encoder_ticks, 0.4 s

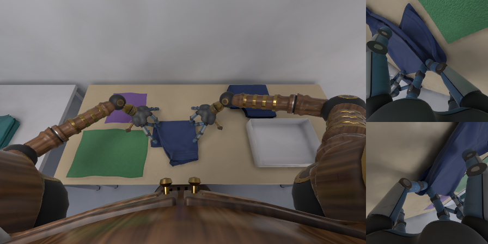R joints 55 69 -124 104 91 -39 -46, 530 -84 856, -7 58 -81, 6 82 57, 1, tips 0 -11 175, 116 0 177, 0 9 175, -129 0 171. L joints 71 56 -113 103 84 -60 -57, 529 154 859, -7 -58 -81, -5 81 -58, 0, tips 0 8 182, 116 0 177, 0 -11 183, -128 0 172. Torso joints 480. Base. Camera 101 -2 1705, 47 -1 -88, -3 -100 0
2669,2838,642,3231,3079,1603,1529,1,0,-11,175,116,0,177,0,9,175,-129,0,171,2855,2688,757,3225,3000,1366,1400,0,0,8,182,116,0,177,0,-11,183,-128,0,172,480,0,0,2048

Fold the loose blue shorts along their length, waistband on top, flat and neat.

2668,2841,643,3230,3083,1602,1528,0,0,10,160,116,0,177,0,-23,149,-130,0,171,2853,2689,760,3222,3003,1363,1398,0,0,-28,156,116,0,177,0,40,142,-128,0,172,481,0,0,2048
